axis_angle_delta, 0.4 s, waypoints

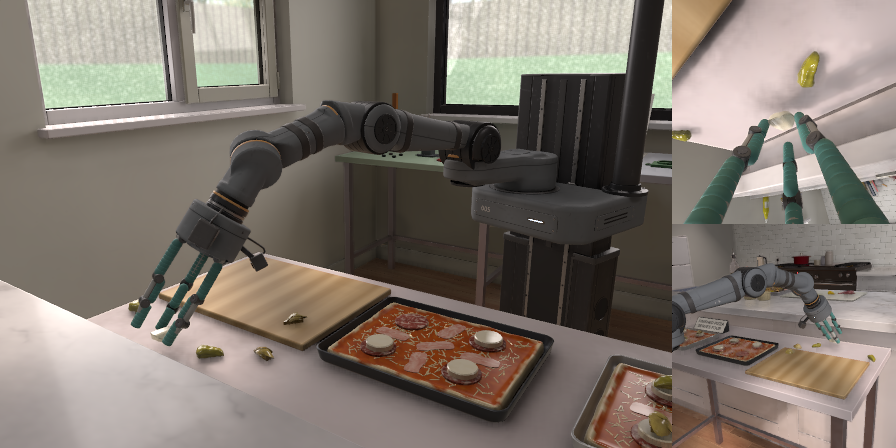R 903 -28 49, 59 -6 -81, -31 91 -29, 46. Base. Camera 1102 749 421, -55 -79 -28, -82 57 -2

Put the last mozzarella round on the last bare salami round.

position: -13.5 6.9 3.5; rotation: 0.03 0.09 -1.00 12.1; gripper: 4.6
base: 0.0 0.0 0.0
